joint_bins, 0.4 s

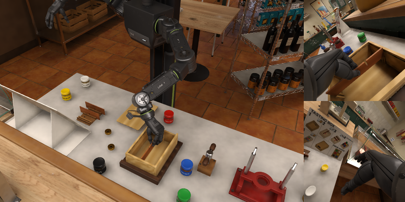R joints 144 33 -121 95 -77 68 -124, 547 -135 1187, 0 0 -100, 100 0 0, 81, tips 13 -10 103, 18 89 104, 3 90 105, -11 90 102, -24 88 86. L joints 83 62 -100 69 49 -79 120, 553 579 862, 20 10 -98, 16 -99 -7, 1, tips 13 -30 105, 17 -44 106, 3 -44 105, -11 -40 103, -23 -41 92. Torso joints 672. Base. Camera 1064 1099 1712, -53 -55 -64, -72 69 1

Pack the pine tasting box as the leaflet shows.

128 128 128 128 128 128 128 255 128 128 128 128 128 128 128 128 128 128 128 128 128 128 128 134 127 116 128 131 132 132 0 128 128 128 128 128 128 128 128 128 128 128 128 128 128 128 128 128 128 128
